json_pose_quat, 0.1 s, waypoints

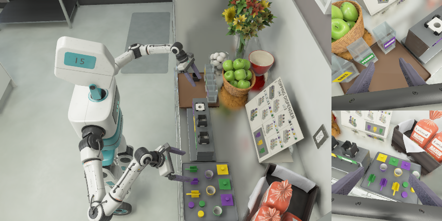R 496 -329 1145, 71 14 -69, 20 -98 0, 128. L 610 323 1042, 49 -30 -82, -52 -85 0, 70. Base. Camera 434 -870 2283, -2 61 -79, 100 -2 -4
{"right": {"position": [0.496, -0.329, 1.145], "rotation": [0.038, -0.915, -0.091, -0.390], "gripper": 0.128}, "left": {"position": [0.610, 0.323, 1.042], "rotation": [0.083, 0.918, -0.257, 0.289], "gripper": 0.070}, "base": [0.000, 0.000, 0.000]}

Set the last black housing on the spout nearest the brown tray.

{"right": {"position": [0.497, -0.329, 1.145]}, "left": {"position": [0.613, 0.418, 1.014], "rotation": [0.039, 0.947, -0.111, 0.300]}}
